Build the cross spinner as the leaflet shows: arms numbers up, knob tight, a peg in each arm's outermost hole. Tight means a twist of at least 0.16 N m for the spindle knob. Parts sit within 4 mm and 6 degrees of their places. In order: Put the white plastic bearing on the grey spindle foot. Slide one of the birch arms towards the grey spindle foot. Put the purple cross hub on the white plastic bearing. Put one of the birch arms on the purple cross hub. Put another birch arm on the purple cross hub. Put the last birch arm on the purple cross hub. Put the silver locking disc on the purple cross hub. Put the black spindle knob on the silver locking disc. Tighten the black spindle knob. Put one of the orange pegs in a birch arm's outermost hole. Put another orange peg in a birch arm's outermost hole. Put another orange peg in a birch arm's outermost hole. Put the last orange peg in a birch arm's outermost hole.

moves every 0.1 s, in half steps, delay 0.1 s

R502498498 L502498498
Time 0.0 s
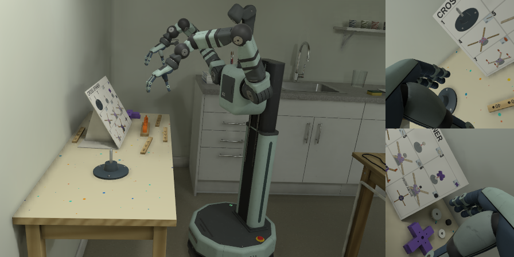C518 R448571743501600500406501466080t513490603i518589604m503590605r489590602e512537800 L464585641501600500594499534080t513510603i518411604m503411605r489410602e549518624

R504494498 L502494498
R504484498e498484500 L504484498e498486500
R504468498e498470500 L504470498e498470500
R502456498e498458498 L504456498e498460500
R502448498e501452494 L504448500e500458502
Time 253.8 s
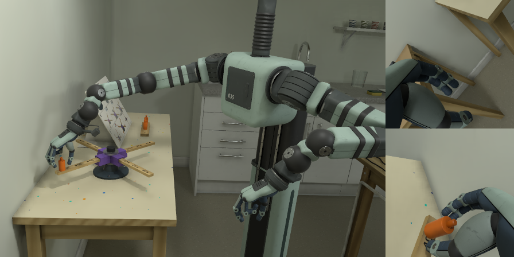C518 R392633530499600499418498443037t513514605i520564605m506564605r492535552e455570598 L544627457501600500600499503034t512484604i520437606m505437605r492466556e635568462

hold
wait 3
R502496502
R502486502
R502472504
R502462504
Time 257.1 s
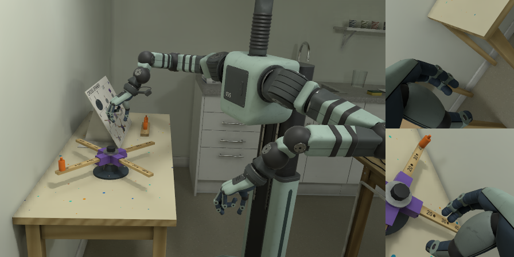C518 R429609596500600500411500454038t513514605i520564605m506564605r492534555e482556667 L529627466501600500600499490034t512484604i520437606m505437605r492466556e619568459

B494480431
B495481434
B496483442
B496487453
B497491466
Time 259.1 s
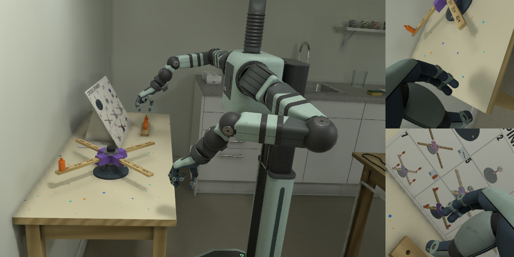C518 R444621681500600500401500488038t513514605i520564605m506564605r492534555e530551706 L498626496501600499592499460034t512484604i520437606m505437605r492466556e582568462

R503538581500504500500
R502542557500504500500
R501542530
R501526512
hold
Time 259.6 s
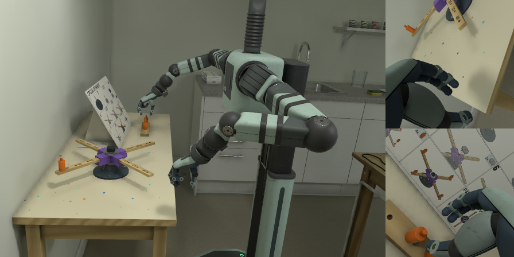C518 R444632699500600500400500491038t513514605i520564605m506564605r492534555e531552706 L498626497501600499592499460034t512484604i520437606m505437605r492466556e582568462

hold
hold
R502498498
hold
R500500498
R500500496
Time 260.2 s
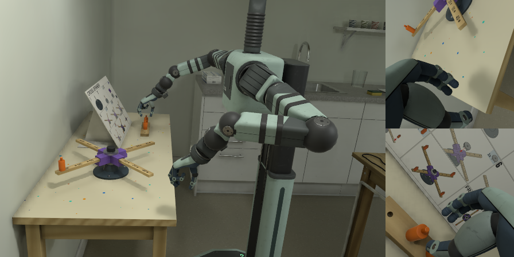C518 R444634699500600500400500491038t513514605i520564605m506564605r492534555e530553706 L498626497501600499592499460034t512484604i520437606m505437605r492466556e582568462

hold
hold
hold
R502516498
R502536496
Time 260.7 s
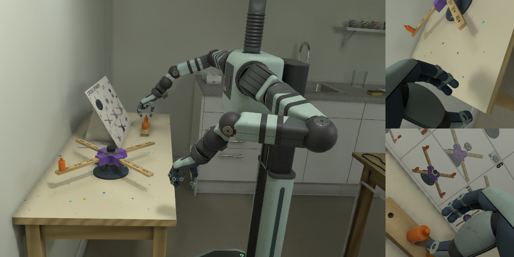C518 R444634699500600500400500491038t513514605i520564605m506564605r492534555e530553706 L498626497501600499592499460034t512484604i520437606m505437605r492466556e582568462

R502544496
R500544498
R500538500
R502530498
R502516498
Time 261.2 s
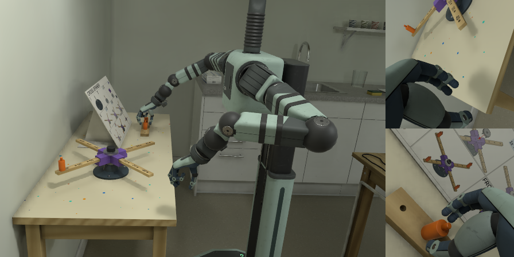C518 R444645698500600500400500491038t513514605i520564605m506564605r492534555e527557705 L498626497501600499592499460034t512484604i520437606m505437605r492466556e582568462

hold
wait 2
Rt500504500i500496500m500496500
Rt500507500i500493500m500493500
Rt500510500i500490500m500490500
Rt500509500i500494500m500494500
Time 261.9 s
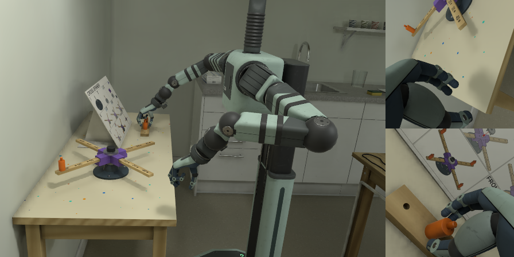C518 R444647698500600500400500491031t513517605i520561605m506561605r492534555e526558705 L498626497501600499592499460034t512484604i520437606m505437605r492466556e582568462

Rt500508498i500496499m500496499r500500499
Rt500499500i500498500m500499500r500500501
Rt500500499i500499500m500498500
Rt501512497i499494498m499494498r500500499
Rt503524491i499489496m499489495r500500497
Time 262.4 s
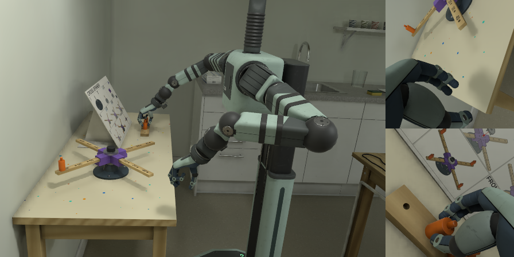C518 R444647698500600500400500491019t513523604i520555606m506555605r492534556e526558705 L498626497501600499592499460034t512484604i520437606m505437605r492466556e582568462

Rt503530487i498486495m499487493
R502496500t503528488i498486495r500500498
R502490500i498485495m500487494r500500498
R502476498r500500498
R504458498r500500498
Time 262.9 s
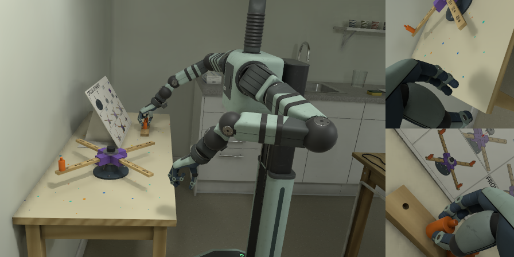C518 R444646698500600500400500491014t513527604i520554605m505553604r492534552e526557705 L498626497501600499592499460034t512484604i520437606m505437605r492466556e582568462

R504458500t503526488i497486495r500500498
Rt503524490i497487496m499488495r500500498
R502494500t503523490i497488495m499489495r500500498
Rt502522491i498488496r500501498
Rt502521492m500490496
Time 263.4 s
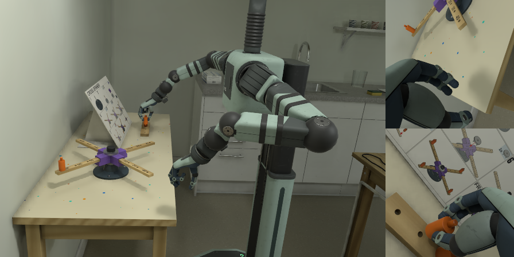C518 R444639698500600500400500491014t513527604i520554605m505553605r492534549e529555706 L499626496501600499592499460034t512484604i520437606m505437605r492466556e582568462

Rr500501499
R503496494r500501499
R505482470500494500500
R508466445500486500500t502520492i498489496r500501499
R513454425500482500500
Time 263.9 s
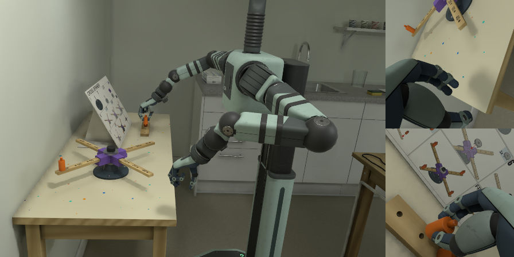C518 R444638696500600500401500489014t513527604i520554605m506553605r492536547e529554706 L498626497501600499592499460034t512484604i520437606m505437605r492466556e582568462

R516448411500480500500
R517446405502478500500
R515446405502476500500t503522491i498488496
R515446407500476500500
R515448407500478500500
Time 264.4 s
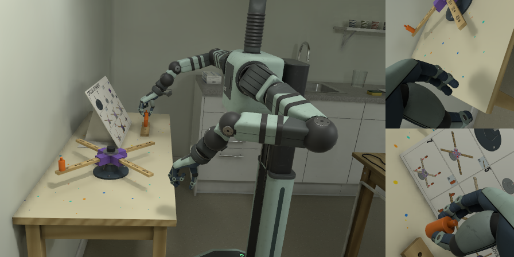C518 R448625672500600501405500470014t513527604i520554605m506553605r492536547e530551706 L499626496501600499592499460034t512484604i520437606m505437605r492466556e582568462

R515456403500478500500
R516466399500476500500
R516474397500476500500
R516480397500478500500e440522477
R516486395500478498500
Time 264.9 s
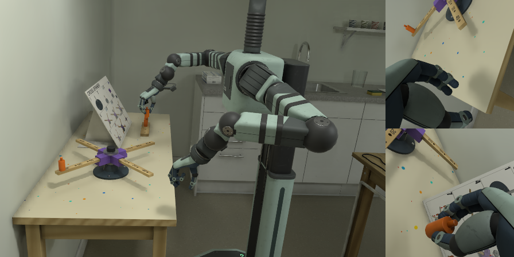C518 R451614645499600500413499450014t513527604i521554605m506553605r492536547e521553704 L498626496501600499592499460034t512484604i520437606m505437605r492466556e582568462

R516492393500478498500
R514494393500478500500
R516496393500476500500
R516498393500478500500e422524441
R516498393500478500500
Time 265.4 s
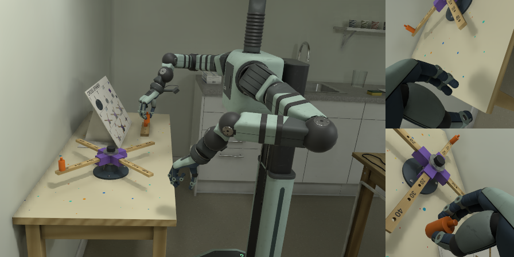C518 R455612616500600500426500433014t513527604i521554605m506553605r492536547e501559693 L498626496501600499592499460034t512484604i520437606m505437605r492466556e582568462

R516498395500478500500
R516498395500478502500
R516500393500478502500e440512413
R516498393500478500500e446512407
R516498395500478500500e454508406
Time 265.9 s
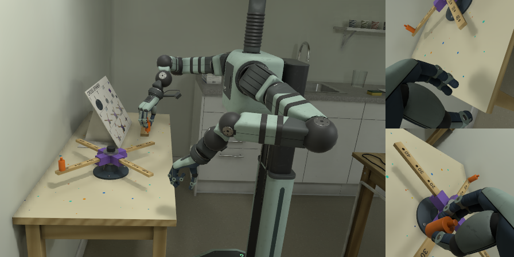C518 R459612586500600500441500419014t513527604i521554605m506553605r492536547e482562671 L498627496501600499592499460034t512484604i520437606m505437605r492466556e582568462

R516498395500478500500e462504407
R516498395500478500500e471504404
R516498395498478502500
R516502397498476500500
R516510399500476500500
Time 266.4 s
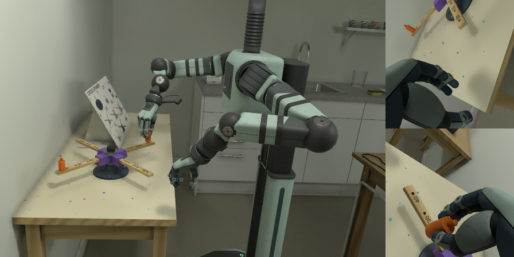C518 R463612556500600500460500409014t513527604i521554605m506553605r492536547e472563645 L498627496501600499592499460034t512484604i520437606m505437605r492466556e582568462

R512532415500476500500e501518422
R509556437498476502500
R506566468498482500500
R503560494498490500500t503521492
R502536504498496502500
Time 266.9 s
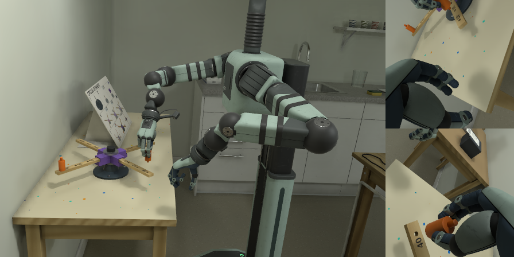C518 R466623536500600501480501402014t513527604i521554605m506553605r492536547e473568627 L498627496501600500592499460034t512484604i520437606m505437605r492466556e582568462

hold
R502500502
R502498500500500500500
hold
R502498502
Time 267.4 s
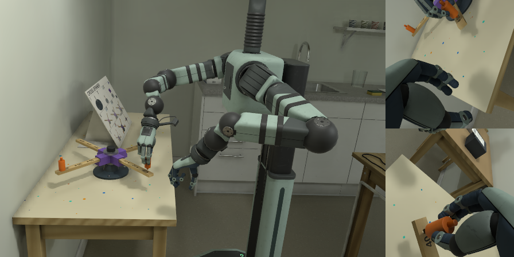C518 R466628536500600500482500402014t513527604i521554605m506553605r492536547e473570628 L499627496500600500592499460034t512484604i520437606m505437605r492466556e582568462

R502504502496500500500
R502506500494500499500
R502504500
hold
hold
